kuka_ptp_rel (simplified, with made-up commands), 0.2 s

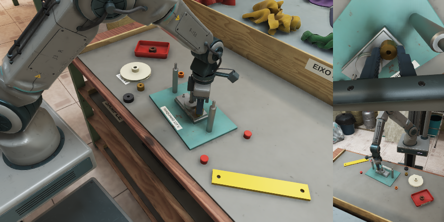R joints 50 40 33 103 -29 46 52, 524 -223 76, 1 0 -100, -81 -58 -1, 27. Torso joints 494. Base. Camera 15 -579 661, 50 51 -70, 71 -70 0

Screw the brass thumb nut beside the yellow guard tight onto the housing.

PTP_REL {A1 -0.53, A2 -0.22, A3 -0.77, A4 0.02, A5 0.64, A6 -0.21, A7 2.20}
GRIP(0.0)
